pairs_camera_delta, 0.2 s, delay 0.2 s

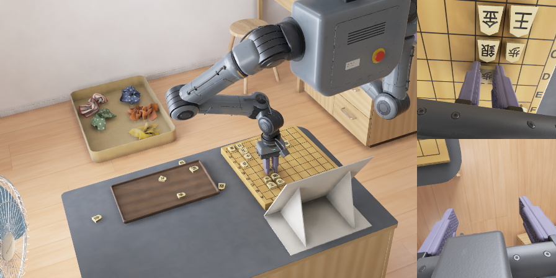R 415 -244 2165, -23 70 68, -43 -70 57, 94. L 229 110 1955, 7 81 59, -96 22 -19, 21. Base. Camera 1305, -7 -80 -59

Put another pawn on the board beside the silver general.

R: position x=+0 y=+0 z=+0 | L: position x=+0 y=+3 z=+2 rotation rx=+0.3 ry=+0.1 rz=-0.1 grip=+15 | base forward=+0 left=+0 turn_left=+0.0
